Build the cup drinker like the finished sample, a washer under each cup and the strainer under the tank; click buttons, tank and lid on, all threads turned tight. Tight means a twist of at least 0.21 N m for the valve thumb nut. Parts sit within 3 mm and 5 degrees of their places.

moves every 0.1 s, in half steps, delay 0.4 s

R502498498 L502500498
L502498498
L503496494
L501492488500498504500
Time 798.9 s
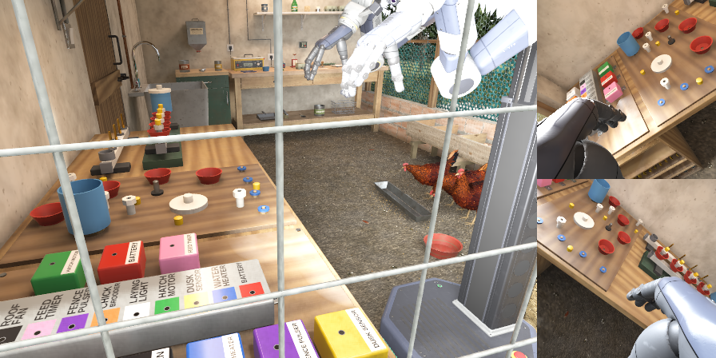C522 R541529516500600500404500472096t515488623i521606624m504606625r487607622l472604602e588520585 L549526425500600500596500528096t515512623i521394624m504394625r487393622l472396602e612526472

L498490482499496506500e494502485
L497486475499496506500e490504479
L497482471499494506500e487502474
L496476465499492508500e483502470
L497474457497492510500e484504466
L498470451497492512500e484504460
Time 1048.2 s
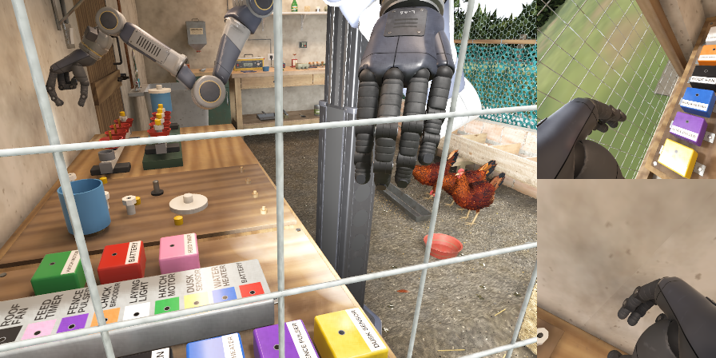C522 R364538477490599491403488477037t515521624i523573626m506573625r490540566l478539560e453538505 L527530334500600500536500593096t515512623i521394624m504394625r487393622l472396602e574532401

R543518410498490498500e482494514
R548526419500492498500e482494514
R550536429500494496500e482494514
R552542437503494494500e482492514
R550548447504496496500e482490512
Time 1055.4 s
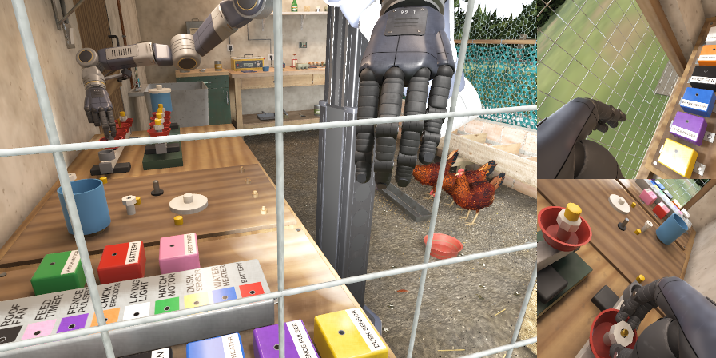C522 R370569517500600500544500410022t516528624i524566625m506566625r490543556l478542551e427512557 L527530334500600500536500593096t515512623i521394624m504394625r487393622l472396602e574532401

R502504500500610500500
R502502500498614502500e594568537
R500502500500612502500
R500502498500608500500
R500502498500606502500
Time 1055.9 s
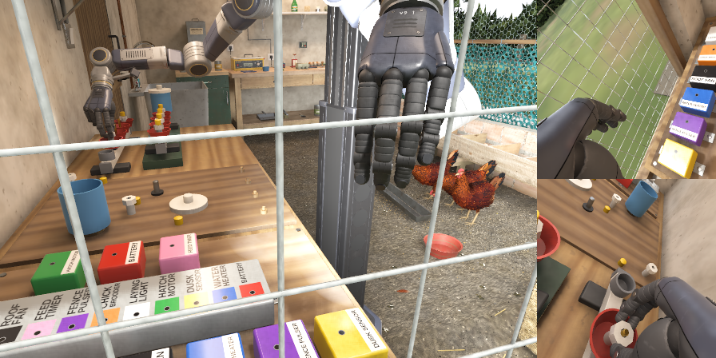C522 R370569517501600501481501402022t515529624i524566625m506566625r490543556l478542551e441522566 L527530335500600500536500593096t515512623i521394624m504394625r487393622l472396602e574532401

R500502498500606502500
R500502500500606502500
R500502500500606502500
R500502500500610500500e482514448
R500502502500612500500
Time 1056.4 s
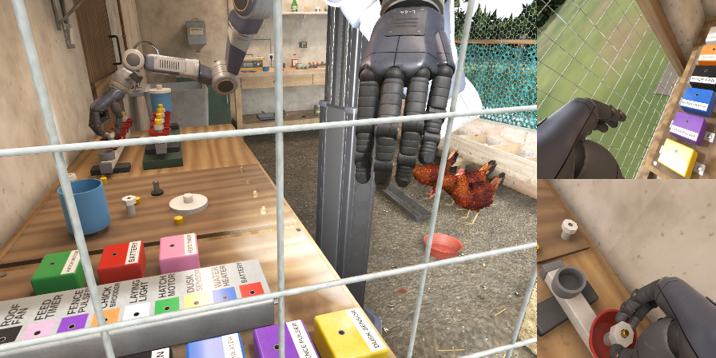C522 R370569516501600501411501454022t514528624i524565625m506566625r490543556l478542551e459537565 L527530334500600500536500593096t515512623i521394624m504394625r487393622l472396602e574532401

R498502502500614502500
R500502502500616502500e426476439
R500502502502614500500t504512497i498495498
R500500504502614500500
R502500502500586500500t502506499i499498500m500498500
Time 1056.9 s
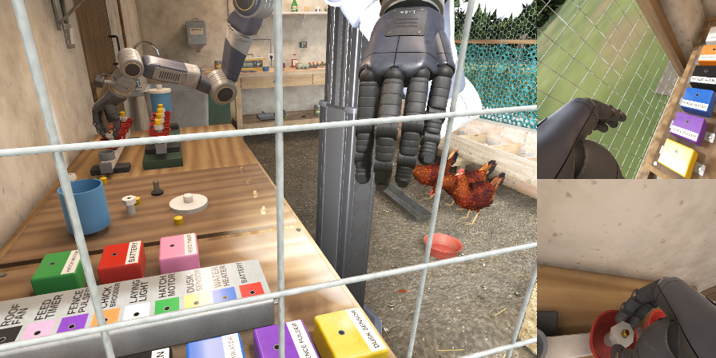C522 R370569516500600500415501552022t514528624i524565625m506566625r490543556l478542551e452540549 L527530334500600500536500593096t515512623i521394624m504394625r487393622l472396602e573532401

R502500502500540500500t499500500i501500500m500501500
R502500504500482500500t499498500i501501500m500502500
R502502504500424500500t500497500i500502500m500503500e540526555
R502500504500392500500t500496500i500504500m500504500
R502498502498382500500t500495500i500506500m500504500r500498502l500499502
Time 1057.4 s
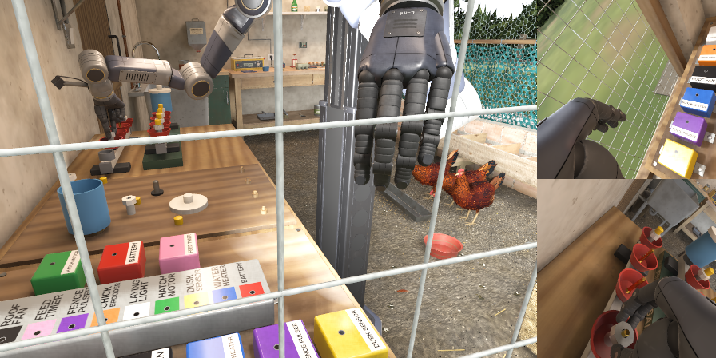C522 R370569516500600500476500597024t514527624i524566625m506567625r490543556l478542551e438533535 L527530334500600500536500593096t515512623i521394624m504394625r487393622l472396602e574532401

R502498500498382500500t501496500r500499504l500499503e573524563
R502498500500386500500t501498500r500497504l501498506
R502500502500388502500r500499505l501499503e544500555
R500498502498390502500i499500500r500500504
R500498504498392500500r500500504l500500502
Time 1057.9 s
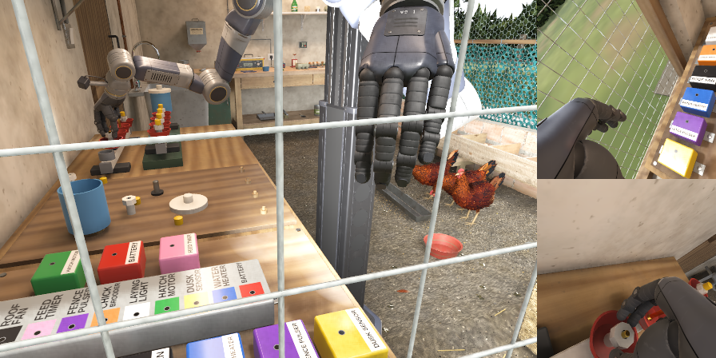C522 R370570516501600500409501541035t514522624i524572625m506572625r490542558l478541552e454540551 L527530334500600500536500593096t515512623i521394624m504394625r487393622l472396602e574532401

R500498504498396500500r500500502
R500498504498396500500r500500502
R500498502498394500500r500500502l500500502
R500496502498394500500t500502500i500498500m500498500l501499502
R500496502498390500500t500504500i500491500m500495500
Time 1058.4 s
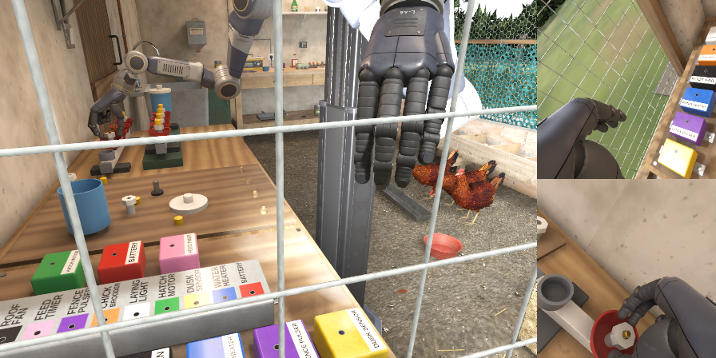C522 R370570516501600501418501443036t515521624i523573625m506572625r490540564l478540557e457536566 L527530334500600500536500593096t515512623i521394624m504394625r487393622l472396602e574532401

R502496500498386500500t500504500i500496500
R502496498498412500500t500504500i500495500m500495500e422440461
R500496500498448500500t500503500i501500500m500495500
R502498502500486502500t500501500i500499500m500499500
R502498502500516502500t500505499i500498499m500499499r500500498l500500499
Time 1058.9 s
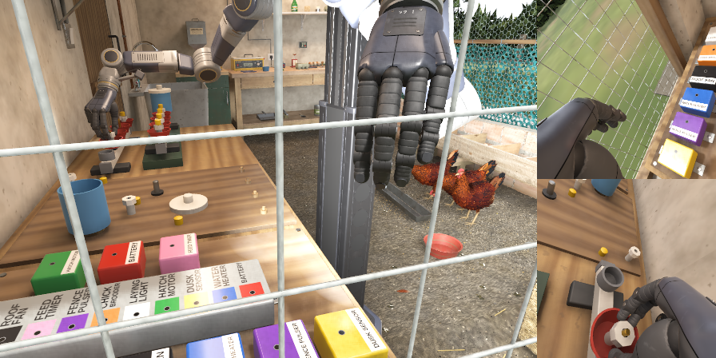C522 R370570516500600500514500401028t515525624i523567625m506568625r490540566l479539559e437520565 L527530334500600500536500593096t515512623i521394624m504394625r487393622l472396602e574532401

R504500502502556500500t501508498i499496499m500498498r500500497l500500497
R504500502502594500500r500500497l501500497e578554543
R502500502500610500500t502509498i499494499m500496499r500500497
R502498500498610502500t502509498i499493499m500495499r500500497l501501497
R502498500500606502500t502510498r500500497
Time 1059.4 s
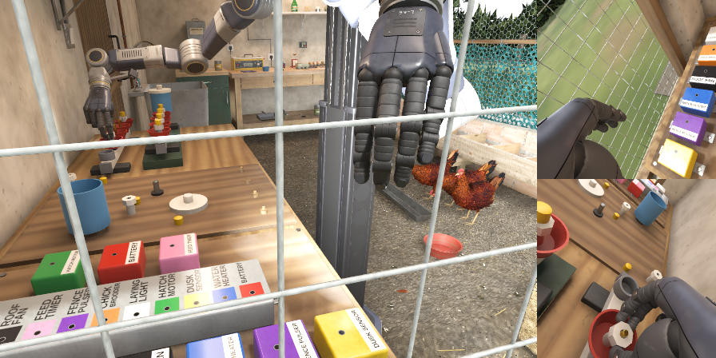C522 R370570516500600501509501400024t514527624i524566625m506565625r490540565l479539558e436519565 L527530334500600500536500593096t515512623i521394624m504394625r487393622l472396602e574532401

R502498500500604500500i499493498r500500497l500500498
R502498500500604500500t503511498m500495498r500500497l500500498
R502498500500604502500
R502498498502606502500e500526450
R502498498502610500500t503511497r500501498l500501499
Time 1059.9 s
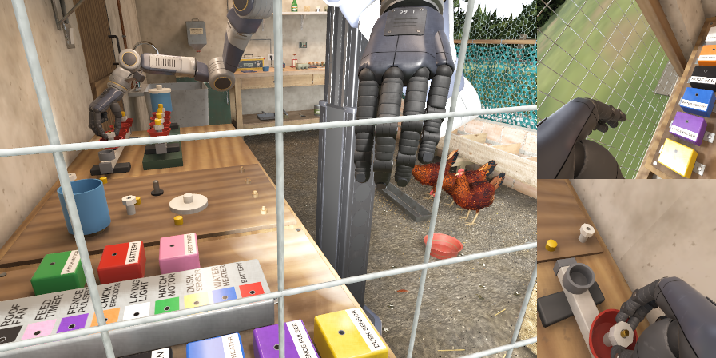C522 R370570516501600500420501440023t514527624i524565625m506565625r490540560l479540554e457534567 L527530334500600500536500593096t515512623i521394624m504394625r487393622l472396602e574532401

R500498500502616500500
R500498500502618500500e431486438
R500498500502620500500r499501499l500501499
R500498500502620500500
R500498500502610500500e428458425
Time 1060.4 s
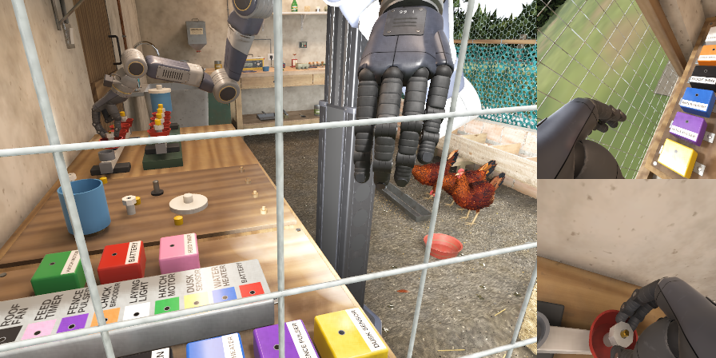C522 R370570516501600499407501537022t514527624i524565625m506564625r491541557l479540552e455540553 L527530335500600500536500593096t515512623i521394624m504394625r487393622l472396602e574532401

R500496498502570500500t504512498m500496499r500502499
hold
hold
hold
R500498500t503508498i499495499m500496499
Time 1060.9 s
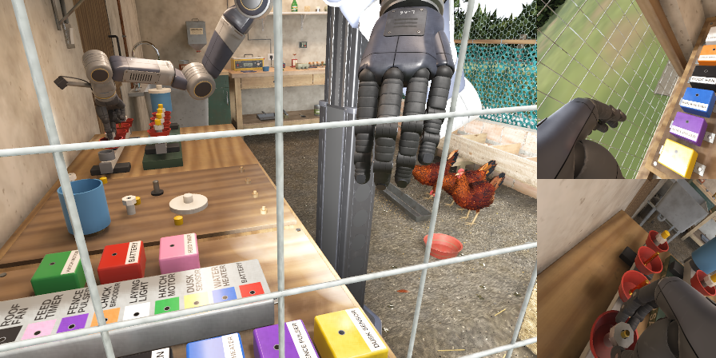C522 R370570516500600500478500597022t513527624i524565625m506565625r490542556l478541551e438532536 L527530334500600500536500593096t515512623i521394624m504394625r487393622l472396602e574532401

R500498502500494500500t501503500i500498500m500499500
R500498502500452500500t500499500i500501500m500501500
R500498502500406498500t500498500i500502500m500502500
R502500502500386498500t500497500i500504500m500503500e568534574
R504500502500382500500t499496500i500504500m500504500
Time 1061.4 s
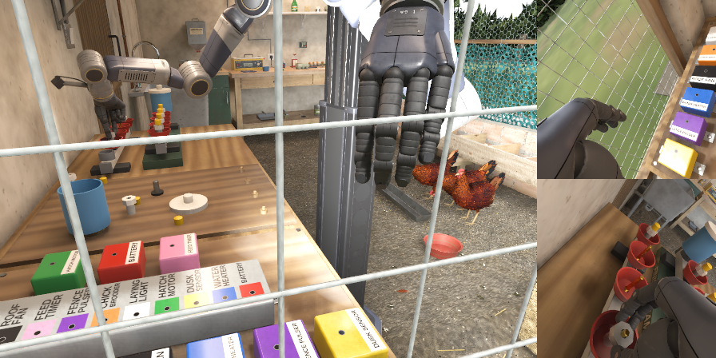C522 R370570516500600500473500596024t514527625i524566626m506565625r490543556l478541551e438532536 L527530334500600500536500593096t515512623i521394624m504394625r487393622l472396602e574532401

R504500502500382500500t500495500i500505500m500505500r500498504l500500503e571520565
R502500502500382500500t501497500l500499503
R500500502500386500500r500498507l501498506e536490558
R500500502498390502500r500500504l500499503
R502502504498394500500r500500504l500500503
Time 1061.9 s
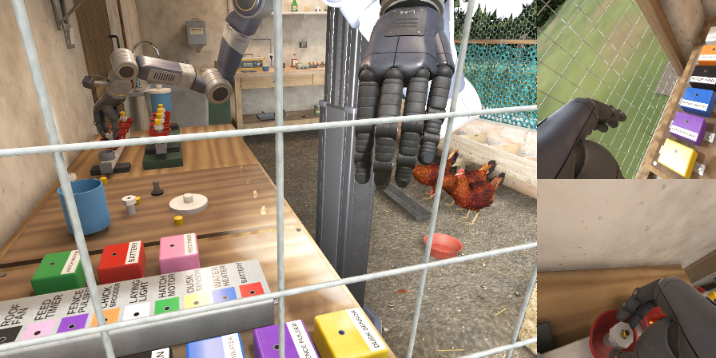C522 R370570516501600500406501533034t514522625i524571625m506571625r490543557l478541551e455540554 L527530334500600500536500593096t515512623i521394624m504394625r487393622l472396602e574532401

R502502504498396500500l500500502
R500500502498396498500r500500502
R500498502498394498500r500500502l500500501
R500498502498390500500t500506500i500494500m500495500r500499502l501499502
R500498502498386500500
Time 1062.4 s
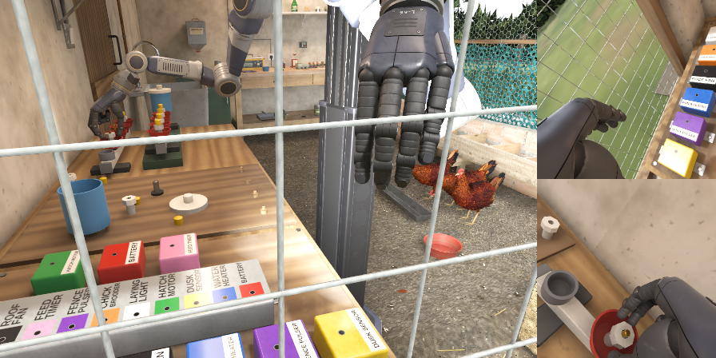C522 R370570516500600501424501435037t515521625i524573626m506572625r490541564l478540557e457533568 L527530334500600500536500593096t515512623i521394624m504394625r487393622l472396602e574532401

R500496500498398500500t500506500i500494500m500495500
R500494498498430500500t500505500i500495500m500495500
R502496500500468500500t500502499i499498499m500499499e470474482
R504498502502500500500t501507498i499497499m500498499r500500498l500501498
R504498502500534502500t501513496i499495498m500497498r500500497l500500497
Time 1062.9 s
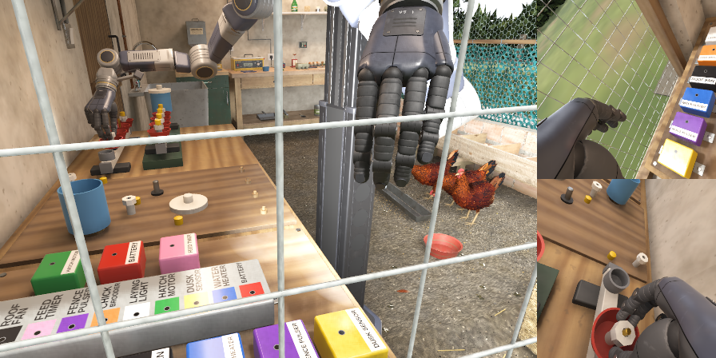C522 R370570516500600500514500401026t515526625i524567626m506568625r490540566l479539560e435518564 L527530334500600500536500593096t515512623i521394624m504394625r487393622l472396602e574532401

R504500502500576502500i499494498m500495498r500500497l501500497
R504500502500604500500t502512497i499493498m500494498r500500497l501500497e586558542
R502498500500608500500r500500497
R502498500500604500500r500500497l500500498
R502498500500602502500r500500497l500500498
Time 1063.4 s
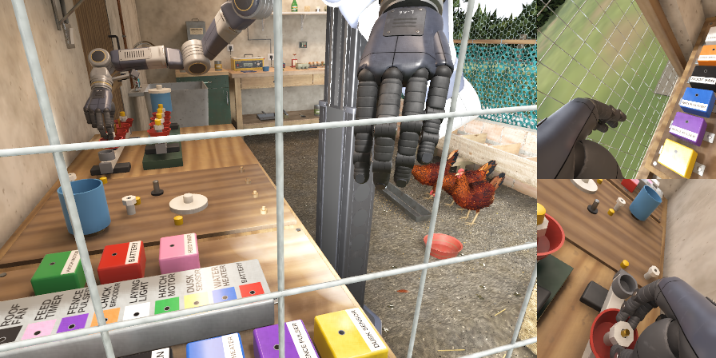C522 R370570517500600501499501400023t514528624i524566625m506566625r490540564l479539557e439520567 L527530335500600500536500593096t515512623i521394624m504394625r487393622l472396602e574532401

R502498500500600502500
R502498500500600500500r500501497l500501498
R500498500502602500500e509532453
R500498500502606500500
R500498500502612500500r499501499l500501499e466512442
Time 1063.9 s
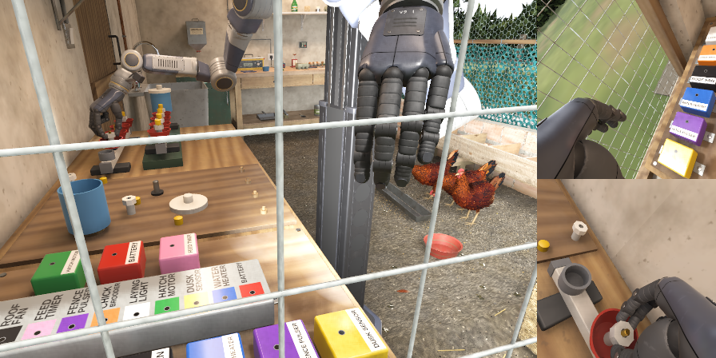C522 R370570516500600500416500445023t514528624i524566625m506566625r490540559l479539554e458534568 L527530334500600500536500593096t515512623i521394624m504394625r487393622l472396602e574532401

R500498502502618500500
R500498502502620500500e427482435
R500496502502620500500t503513497m500495499r500501499l500501499
R500496502504618500500
R500496500504600500500t502508498i500497499m500498499
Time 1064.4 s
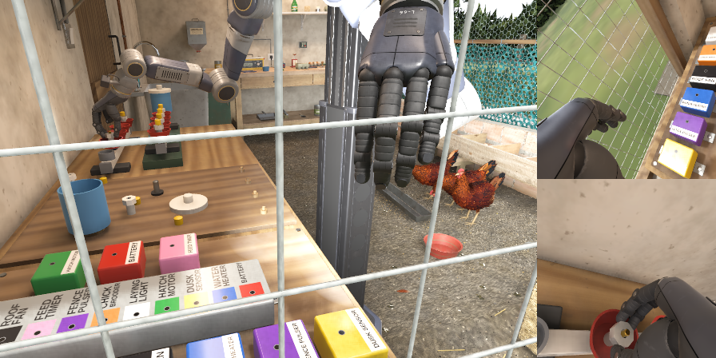C522 R370570516501600499410501543023t514528624i524566625m506565625r490541557l478541552e454539553 L527530334500600500536500593096t515512623i521394624m504394625r487393622l472396602e574532401

R502496500502556500500t500502500i500499500m500500499r500500501l500499501
R502496502500500498500t500499500i500502500m500501500r500499501e494492501
R500496504500440498500t501497500i500503500m500502500e527514545
R502498504500398500500t501497500i500504500m500503500
R504500502500384500500t501496500i500504500m500505500r500500501l501500501e572534575
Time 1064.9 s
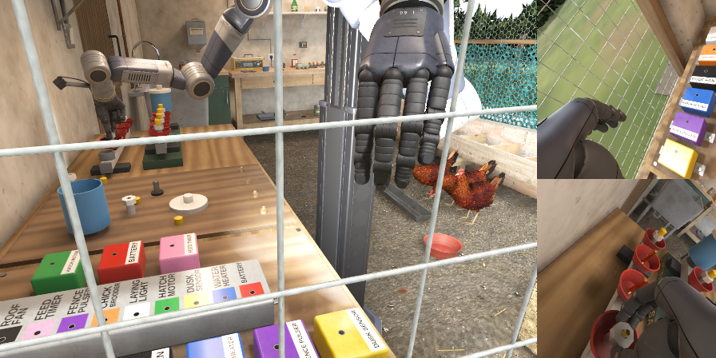C522 R370570516500600500478500597025t513527624i524566625m506566625r490542557l478541551e438533536 L527530334500600500536500593096t515512623i521394624m504394625r487393622l472396602e574532401

R504500500500382500500t500496500i500503500r500498503
R502502500500382500500t500498500i500502500m500503500r500499506l501499505e567514564
R500500500500382500500
R500500502500386500500t501500500i500501500
R500500502500392500500r500500502l500500502e503470561
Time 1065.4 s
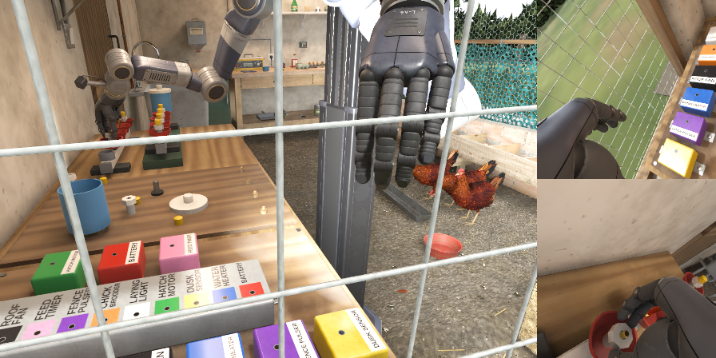C522 R370570516501600500407501537035t514521624i524572625m506571625r490540559l478541553e453539552 L527530334500600500536500593096t515512623i521394624m504394625r487393622l472396602e574532401

R502500504498396500500r500500502l500500502
R501500506498396500500r500500502
R500500504498396500500
R498498502498398498500l500499501
R500498500498394498500t500505500i500492500m500496500
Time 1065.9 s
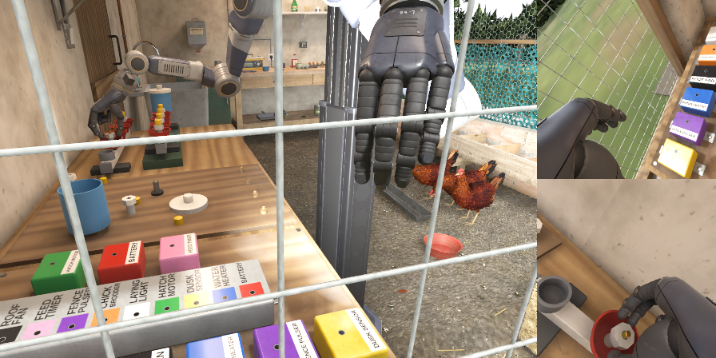C522 R370570516500600501421501439037t515521624i524573625m506572625r490540565l479540558e457534568 L527530334500600500536500593096t515512623i521394624m504394625r487393622l472396602e574532401

R500498500498386500500i500491500
R500496500498402502500t500505500i500495500m500496500
R500496500498438502500t500504500i500501500m500496500
Rt500499500i500501500m500496500
R504498502500506500500t500501500i500499500m500501500
